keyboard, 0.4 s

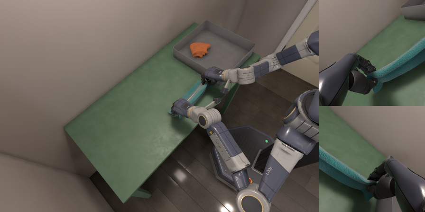R 186 804 570, -19 97 16, -75 -24 62, 3, tips 16 38 124, 21 55 126, 5 57 126, -12 49 122, -28 51 109. L 42 804 413, -16 97 18, 65 25 -72, 4, tips 16 -39 123, 24 -57 126, 5 -59 126, -13 -53 122, -28 -53 109. Base. Camera 1707, -7 87 48, 100 8 0

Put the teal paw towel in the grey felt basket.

R> a2 r3 w2 x3 thumb -1 1 1 index 0 -1 0 middle -1 -1 0 ring 0 -1 0 little -1 -2 0 L> a1 r2 w1 x4
